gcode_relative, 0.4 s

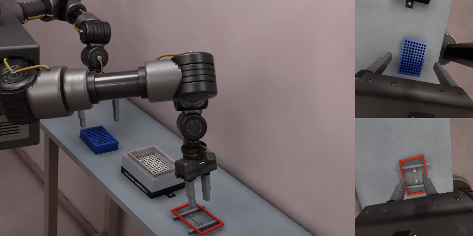R 518 -353 924, 7 -31 -95, -98 -22 0, 42. L 419 132 936, 2 -29 -96, -100 -8 0, 110. Camera -226 -1411 1806, 46 76 -45, 88 -47 11

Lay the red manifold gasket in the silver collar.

T1 G91 G1 X0.6 Y-1.1 Z-38.1 A0.6 B0.3 C0.5 S42.2
